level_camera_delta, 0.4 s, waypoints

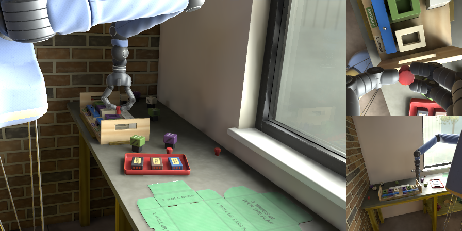R -224 498 1736, -1 100 0, 99 1 11, 15, tips 0 -19 158, 15 18 159, -15 19 160. Base. Camera 1518, 2 28 96, 100 -6 0

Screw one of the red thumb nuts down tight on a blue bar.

R449520550501467500485t500515492i500487493m500485492 B500500500
